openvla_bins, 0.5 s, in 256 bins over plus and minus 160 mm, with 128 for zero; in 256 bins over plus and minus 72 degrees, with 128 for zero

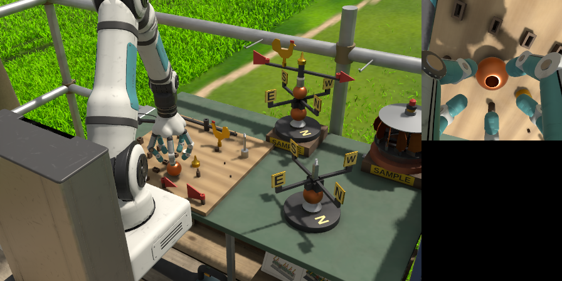R -121 45 1438, 5 84 54, 92 -25 31, 60, tips 0 -38 146, 36 -12 146, 22 30 146, -22 31 147, -36 -12 146. Base. Camera 901, -5 -84 -54

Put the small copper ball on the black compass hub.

128 131 130 128 128 128 98 128 128 128 128 128 128 128 128 128 128 128 128 128 128 128 128 128 128
